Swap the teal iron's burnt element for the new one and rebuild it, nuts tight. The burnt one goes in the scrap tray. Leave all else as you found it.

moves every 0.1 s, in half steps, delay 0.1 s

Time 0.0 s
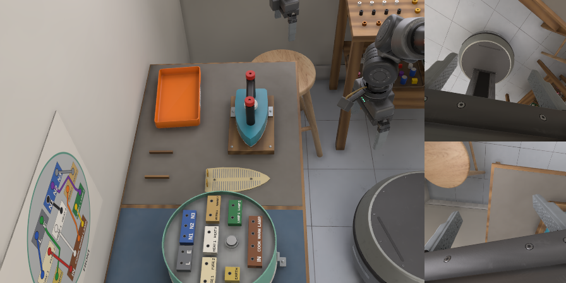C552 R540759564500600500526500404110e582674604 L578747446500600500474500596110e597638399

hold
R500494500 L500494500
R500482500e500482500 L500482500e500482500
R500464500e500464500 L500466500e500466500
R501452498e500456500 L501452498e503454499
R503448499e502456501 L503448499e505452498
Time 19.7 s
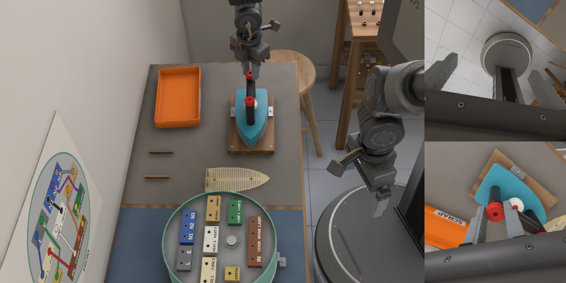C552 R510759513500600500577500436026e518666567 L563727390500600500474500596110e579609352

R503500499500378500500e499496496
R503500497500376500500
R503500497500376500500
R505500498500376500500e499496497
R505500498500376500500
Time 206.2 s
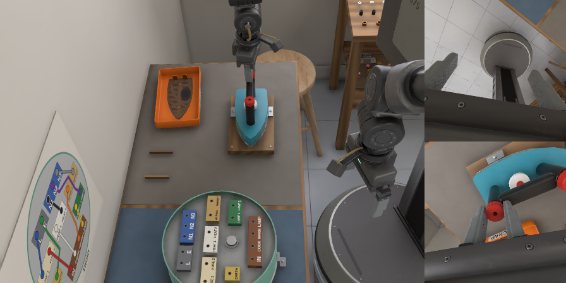C552 R510759512500600500469500405026e517660565 L563727390500600500474500596110e579609352

R500500500500620500500e500502500
R500500500500626500500
R500500500500624500500
R500500500500622500500e499504502
R500500500500626500500
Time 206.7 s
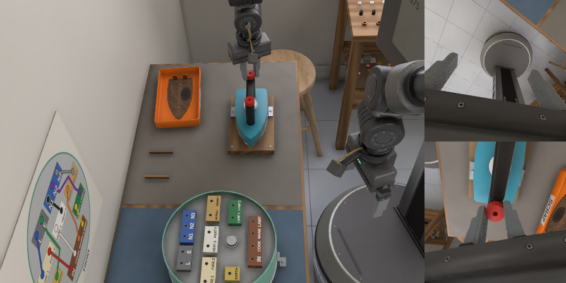C552 R510759512500600500402500481026e518661565 L563727389500600500474500596110e579609352

R500500500500626500500
R500500500498622499500e502502505
R500500500498624499500
R500500500500624500500
R500500500500624500500e499504502
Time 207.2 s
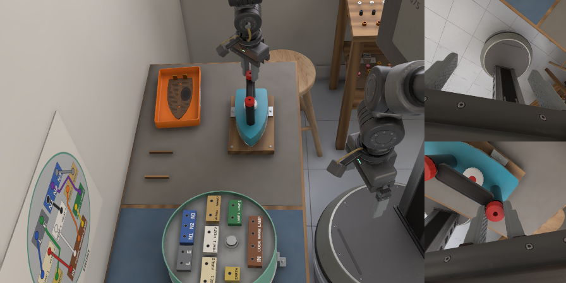C552 R510759512500600500441500581026e518662566 L563727389500600500474500596110e579609352

R500500500498626499500
R501500498498624499500
R501500498500622500500e499502497
R501500498500624500500
R501500498498624499500
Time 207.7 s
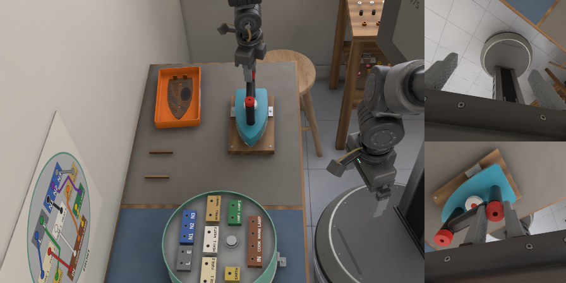C552 R510759512500600500547500588026e517664566 L563727390500600500474500596110e579609352

R501500498498624499500e502502505
R501500498498622499500
R501500498500622500500
R501500498500626500500
R501500498498626499500e502502505
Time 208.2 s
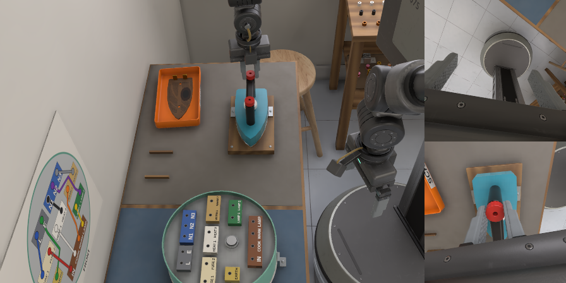C552 R510759512500600500600500496026e518665566 L563727390500600500474500596110e579609352

R501500498500624500500
R501500498500624500500
R501500498500624500500e499502502
R501500498500614500500
R500500500500574500500
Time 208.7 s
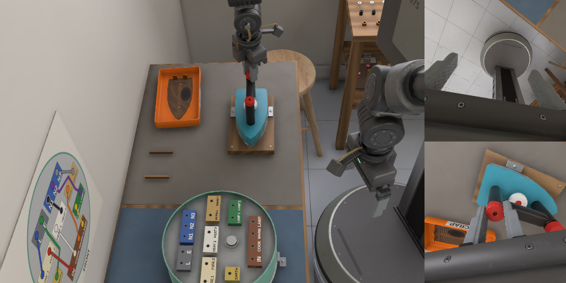C552 R510759512500600500539500408026e518666567 L563727390500600500474500596110e579609352

hold
hold
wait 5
R500502500500500500512
R500502500500490500500
R500502500500452500500
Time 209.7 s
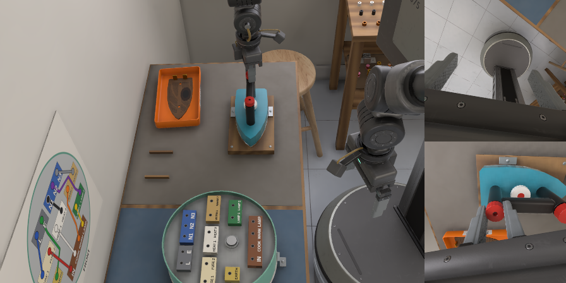C552 R510759512500600500519500402026e518666567 L563727390500600500474500596110e579609352

R500500500500410500500e500494500
R500500500500388500500
R501498498500386500500
R503500499500388500500e499494497
R500500500500384500500
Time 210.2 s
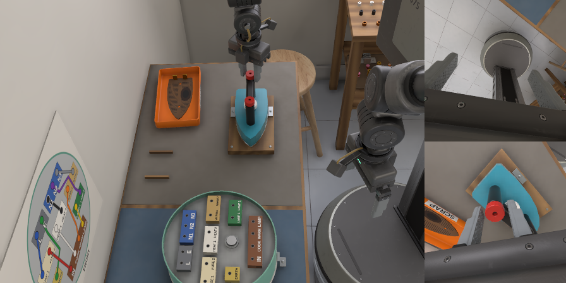C552 R510759512500600500586500449038e518666567 L563727390500600500474500596110e579609352

R500500500500384500500
R500500500500386500500e500496500
R500500500499388502500
R500498500499388502500
R500498500500386500500e499492496
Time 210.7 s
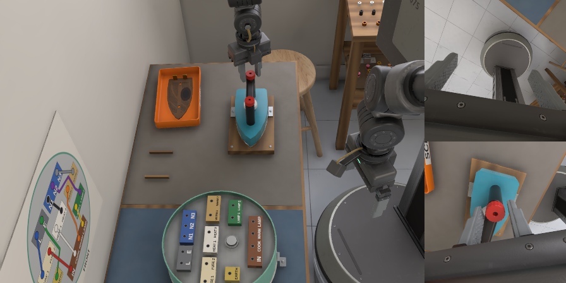C552 R510760512500600500587501549038e518665566 L563727390500600500474500596110e579609352

R500500500500386500500
R500500500500386500500
R500500500500386500500
R500500500500386500500e500492500
R502500501500386500500
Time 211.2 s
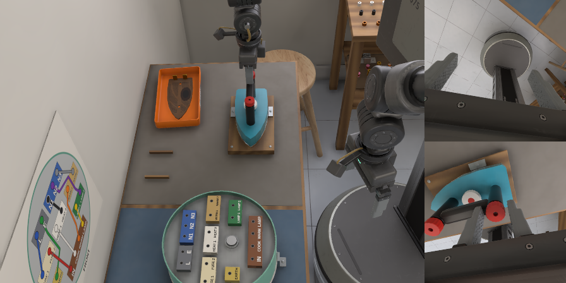C552 R510760512500600500502500600038e518664566 L563727390500600500474500596110e579609352

R500498500500386500500
R500500500500386500500e499494497
R500500500499386502500
R500500500499384502500
R500500500500386500500e499496496
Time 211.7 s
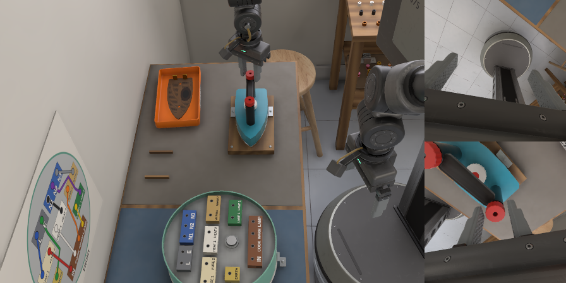C552 R510759512500600500415500552038e517662566 L563727390500600500474500596110e579609352

R500500500500388500500
R501500498500386500500
R502500501500384500500e499494496
R500500500500386500500
R500498500500394500478
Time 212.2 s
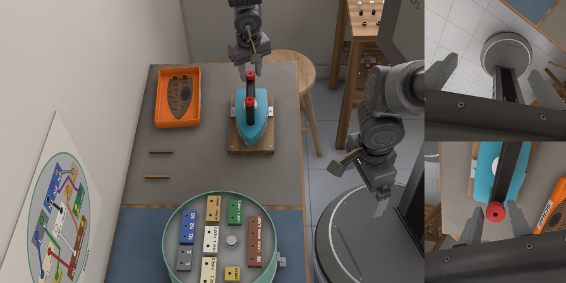C552 R510760512500600500412500453038e517661565 L563727390500600500474500596110e579609352

R500500500500430500500
R500500500500478500500
R500500500500540500500
R500500500500590500500e500500500
R500500500500614500500
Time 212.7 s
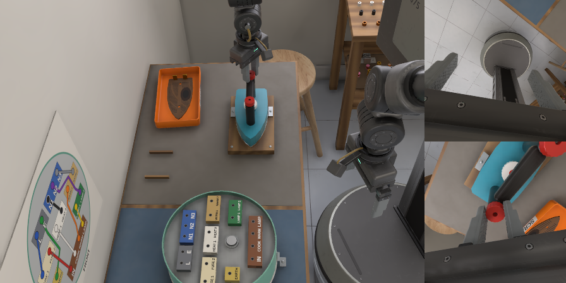C552 R510760512500600500423500436026e517661565 L563727390500600500474500596110e579609352

R500500500500618500500
R500500500500618500500e500502500
R500500500500616500500
R502500501500616500500
R502500501500616500500
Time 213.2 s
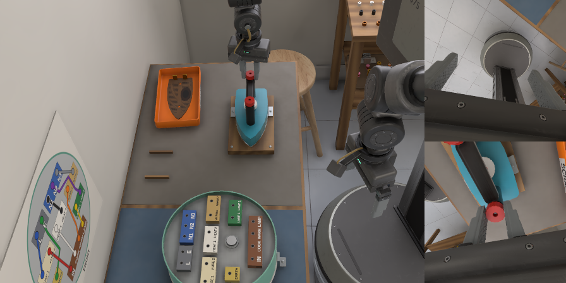C552 R510760512500600500407500537026e517662565 L563727390500600500474500596110e579609352

R502500501500616500500e500502500
R502500501500618500500
R502500501500618500500
R502500501500618500500e500502500
R502500501498620499500
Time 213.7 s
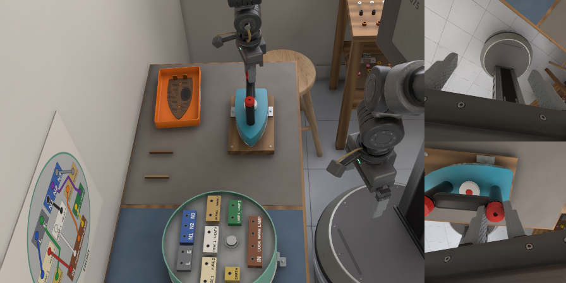C552 R510760512500600500486500599026e517663566 L563727389500600500474500596110e579609352

R503500499498618499500
R501500498500620500500e499504502
R500500500500620500500
R500500500498620499500
R500500500498610499500e501502503
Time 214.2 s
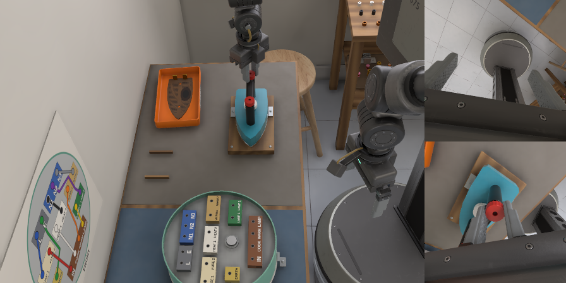C552 R510760512500600500580500560026e517664566 L563727389500600500474500596110e579609352

R499500502500574500500
hold
R500500500500508500500
hold
hold
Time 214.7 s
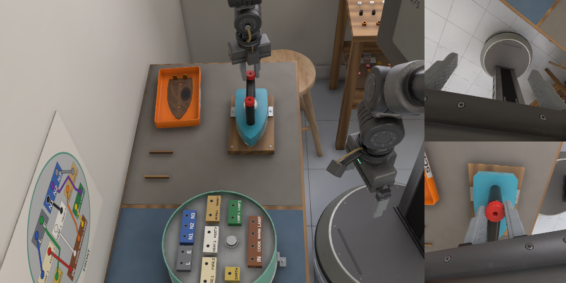C552 R510760512500600500598500522027e518664566 L563727390500600500474500596110e579609352

R500500500500532500500
R500500500500564500500
R500500500500576500500
R500500500500572500500
R502500501500546500500e501496503
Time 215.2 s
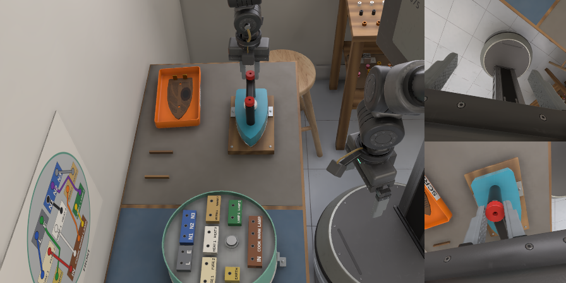C552 R510760512500600500598500481026e518665567 L563727390500600500474500596110e579609352

R502500501500520500500
hold
hold
R500500500500502500514
hold
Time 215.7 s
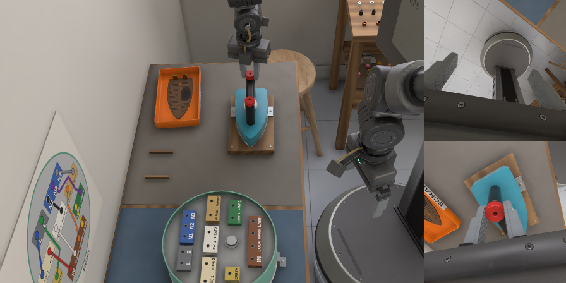C552 R510760512500600500595500467026e518665566 L563727390500600500474500596110e580609352

hold
hold
hold
hold
R502480501
R503458499500500500504
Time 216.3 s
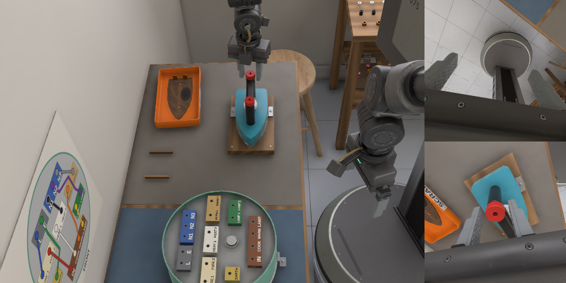C552 R510759512500600500594500467040e518665566 L563727390500600500474500596110e579609352

R505438491
R511430480500500500518e504446489
R522434461e495442471
R533444446500500500515e489444452
R539454435e486440436
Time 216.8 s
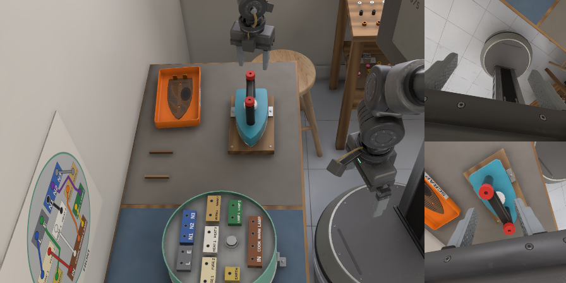C552 R514744507500600500594500466065e518654564 L563727390500600500474500596110e579609352

R537460434501500498508e488440430
R531470447e492456444
R523480463
R513490481
hold
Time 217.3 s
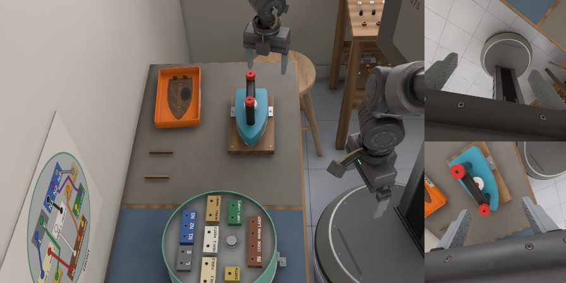C552 R521735493500600500594500467080e516642549 L563727389500600500474500596110e579609352

R500500500
hold
hold
hold
hold
hold
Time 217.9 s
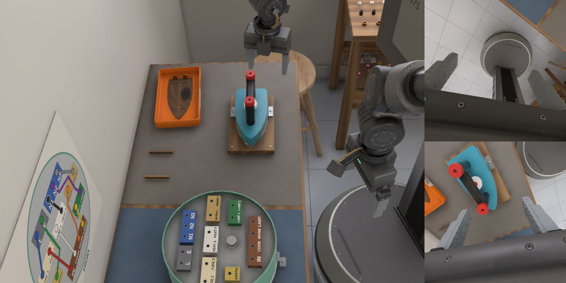C552 R522735493500600500594500467080e516641549 L563727389500600500474500596110e579609352

hold
hold
hold
hold
hold
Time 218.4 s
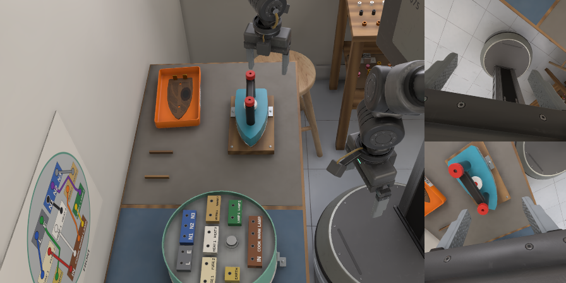C552 R522735493500600500594500467080e516641549 L563727390500600500474500596110e579609352

hold
hold
hold
hold
hold
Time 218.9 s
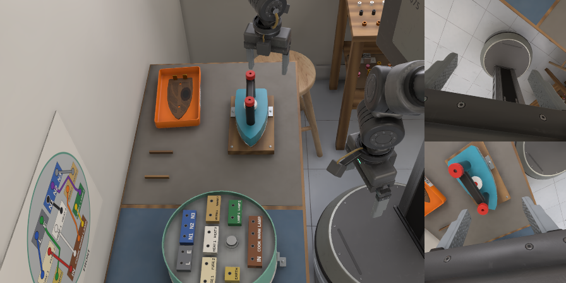C552 R522735493500600500594500467080e516641549 L563727390500600500474500596110e579609352

done
